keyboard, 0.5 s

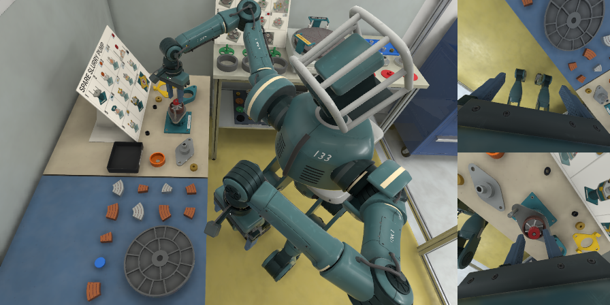R -153 742 842, 1 100 0, -87 0 49, 37. L 61 642 272, 0 100 0, -61 0 79, 110. Base. Camera 889, 6 79 61, 100 -8 0

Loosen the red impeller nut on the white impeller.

R> a1 f19 e14
